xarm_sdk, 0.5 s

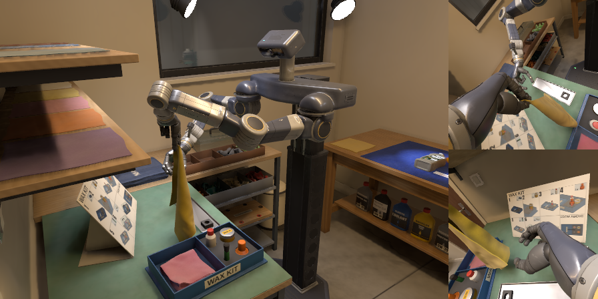R 490 -157 1027, 24 78 -58, 96 -29 0, 36, tips 15 21 124, 23 72 125, 6 73 125, -10 40 66, -21 39 60. L 543 -17 1190, 0 0 -100, 52 85 0, 0, tips 13 -39 125, 25 -47 125, 7 -50 125, -10 -43 56, -22 -42 51. Base. Camera 955 988 1576, -49 -80 -35, -85 53 -3
right.set_servo_cartesian([490.4, -157.3, 1026.7, -180.0, -54.9, 73.0])
right.set_gripper_position(320)
right.move_thumb(15.1, 21.2, 124.2)
right.move_index(23.5, 72.0, 125.1)
right.move_middle(6.3, 72.7, 125.4)
right.move_ring(-9.7, 40.0, 66.3)
right.move_little(-21.5, 39.2, 60.1)
left.set_servo_cartesian([543.1, -16.9, 1190.0, 179.8, -0.1, 148.3])
left.set_gripper_position(0)
left.move_thumb(13.2, -38.8, 125.5)
left.move_index(25.1, -47.3, 124.7)
left.move_middle(7.3, -50.4, 125.4)
left.move_ring(-9.9, -42.5, 55.7)
left.move_little(-21.8, -42.0, 50.8)
base.move(0.0, 0.0, 0.0)

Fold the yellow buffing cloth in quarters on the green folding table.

right.set_servo_cartesian([491.1, -138.5, 1014.9, -175.6, -54.5, 72.1])
right.set_gripper_position(321)
right.move_thumb(14.7, 21.3, 123.9)
right.move_index(23.5, 71.9, 125.1)
right.move_middle(6.3, 72.8, 125.7)
right.move_ring(-9.7, 40.0, 66.4)
right.move_little(-21.3, 39.2, 60.2)
left.set_servo_cartesian([543.1, -16.9, 1190.1, 179.8, -0.1, 148.3])
left.move_thumb(17.1, -65.4, 114.9)
left.move_index(20.3, -38.0, 120.7)
left.move_middle(5.3, -40.1, 119.9)
left.move_ring(-10.0, -42.8, 55.4)
left.move_little(-21.2, -41.4, 51.2)
base.move(0.0, 0.1, 0.0)
